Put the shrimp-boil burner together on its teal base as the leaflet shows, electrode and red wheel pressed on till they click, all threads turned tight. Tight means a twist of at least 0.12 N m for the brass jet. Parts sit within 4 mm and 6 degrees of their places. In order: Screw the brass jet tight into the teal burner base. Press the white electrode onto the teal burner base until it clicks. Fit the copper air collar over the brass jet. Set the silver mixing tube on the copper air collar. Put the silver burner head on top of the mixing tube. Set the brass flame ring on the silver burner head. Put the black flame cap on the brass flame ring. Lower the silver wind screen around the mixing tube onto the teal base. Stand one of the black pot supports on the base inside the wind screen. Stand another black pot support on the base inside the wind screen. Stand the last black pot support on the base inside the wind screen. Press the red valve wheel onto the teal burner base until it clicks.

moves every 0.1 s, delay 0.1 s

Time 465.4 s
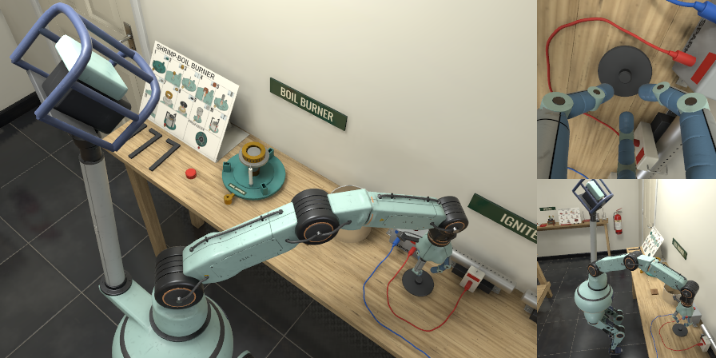C550 R615809428500600500576500566033t500475647i521512646m479512647e530731417

R500523499
R500529498
R500528499
R500525499
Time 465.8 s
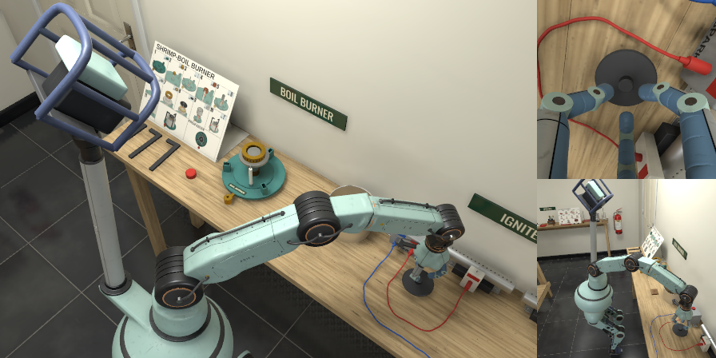C550 R615819427500600500576500566033t500475647i521512646m479512647e532735417

R500517500
R500510500
R500505500
hold
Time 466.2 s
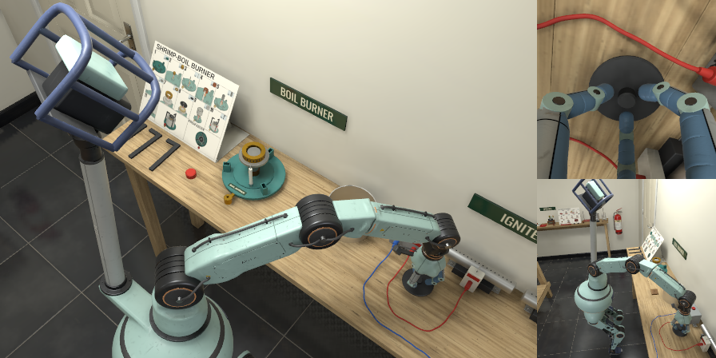C550 R615826427500600500576500566033t500475647i521512646m479512647e532737417

hold
hold
Rt500505500i496498500m505497500
hold
Rt500505500i496498500m505497500
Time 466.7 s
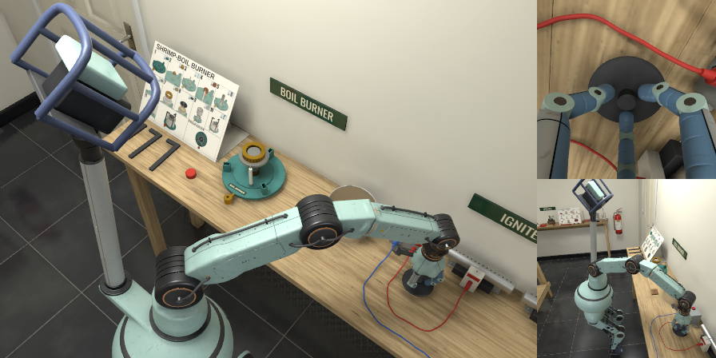C550 R615826427500600500576500566026t500479647i518511646m482510647e532737417

Rt500505500i496498500m505497500
Rt500505500i496498500m505497500
Rt500505500i496498500m505497500
Rt500505498i494496497m507496496
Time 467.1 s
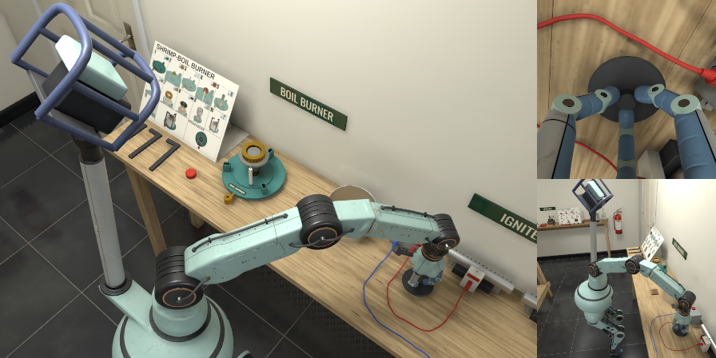C550 R615826427500600500576500566019t500483647i516509647m486508648e532737417

Rt500515492i481489488m519489487
Rt500523485i471483478m529483477
Rt500525484i469482476m531482475
Rt500524485i470482477
Rm530483476
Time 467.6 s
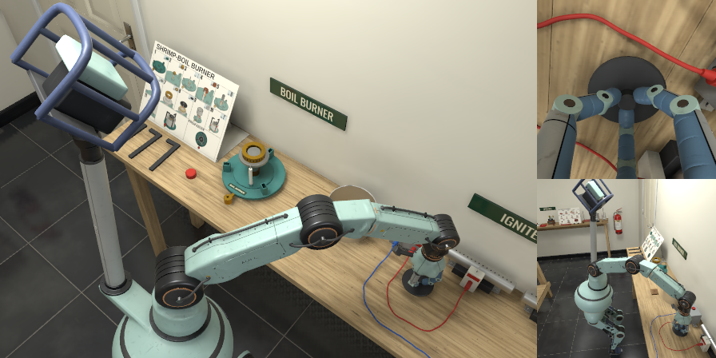C550 R615827427500600500576500566015t500485646i514509646m487507646e532737417

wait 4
R500498501
hold
hold
hold
R500490499
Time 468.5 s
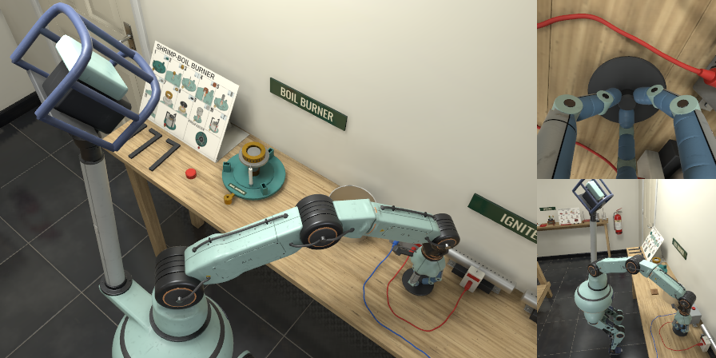C550 R615826427500600500576500566015t500485646i514509646m487507646e532737417

R500480500
R500467500500499500500
R499456501
R493453505500498500500
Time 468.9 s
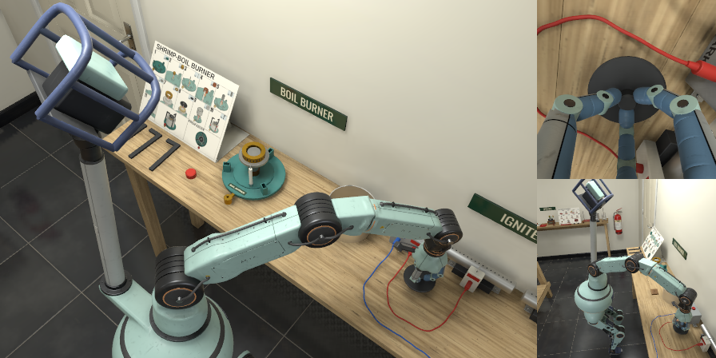C550 R615816427500600500575500566015t500485646i514509646m487507646e530732417

R485457511500496500500
R474468522500496500500
R465481530500496500500
R460489534500496500500
